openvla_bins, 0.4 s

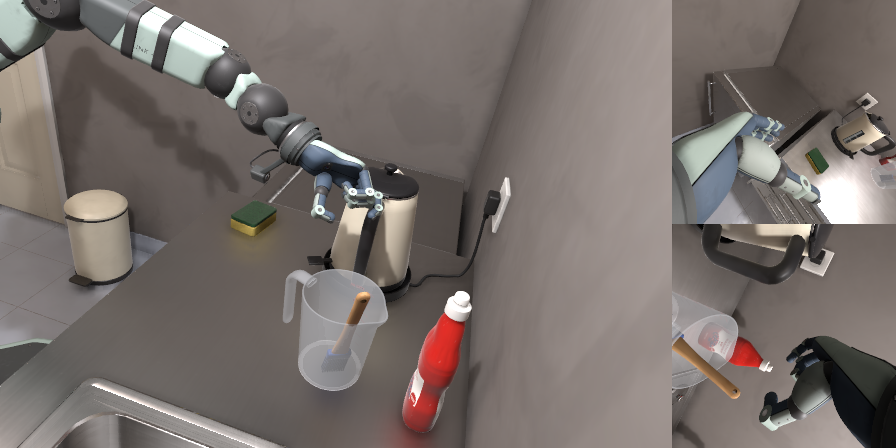R 23 -3 622, 23 89 -40, 92 -6 39, 33, tips 13 8 91, 13 70 92, 5 37 62, -8 34 56. L -370 -383 1050, 46 77 -44, -60 -10 -79, 81, tips 13 10 103, 18 -89 104, 3 -89 105, -11 -90 102. Camera 1477, 15 -84 -51

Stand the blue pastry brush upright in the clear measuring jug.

127 119 129 128 128 128 104 128 128 128 128 128 128 128 128 128 128 128 128 128 128 128 128 128 128 255 128 128 128 128 128 128 128 128 128 128 128 128
